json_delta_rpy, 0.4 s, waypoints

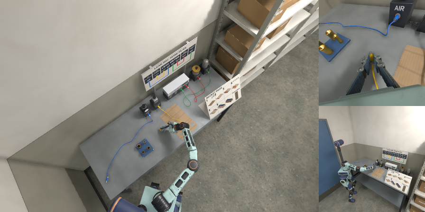R 630 188 918, -13 73 -67, 98 17 0, 14. Base. Camera 176 -36 2737, 35 16 -92, 30 -95 -6

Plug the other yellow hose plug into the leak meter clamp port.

{"arm": {"position": {"x": 49.5, "y": 57.5, "z": 140.5}, "rotation": {"roll": 6.6, "pitch": 1.2, "yaw": -21.7}, "grip": 0.00}, "base": {"forward": 0.2, "left": 0.1, "turn_left": 0.0}}
